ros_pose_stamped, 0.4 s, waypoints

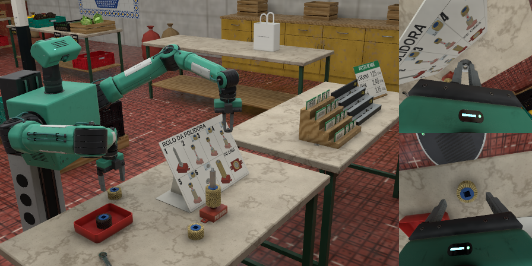R 303 -13 69, 0 0 -100, 25 97 0, 98. L 716 262 267, 0 0 -100, 92 39 0, 16. Base. Camera 1284 -1365 919, -37 86 -36, 92 38 -3
right_pose: {position: {x: 0.3033, y: -0.0132, z: 0.0693}, orientation: {x: 0.124, y: 0.992, z: 0.001, w: 0.002}}
right_gripper: {position: 0.0976}
left_pose: {position: {x: 0.7158, y: 0.2615, z: 0.2668}, orientation: {x: 0.553, y: 0.833, z: 0.001, w: 0.000}}
left_gripper: {position: 0.0159}
base: {forward: 0.0000, left: 0.0000, turn_left: 0.000}

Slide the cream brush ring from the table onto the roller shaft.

right_pose: {position: {x: 0.2996, y: -0.0070, z: 0.0691}, orientation: {x: 0.121, y: 0.993, z: 0.003, w: 0.002}}
left_pose: {position: {x: 0.7157, y: 0.2605, z: 0.2670}, orientation: {x: 0.553, y: 0.833, z: 0.002, w: 0.000}}
left_gripper: {position: 0.0000}
base: {forward: 0.0001, left: -0.0001, turn_left: 0.000}
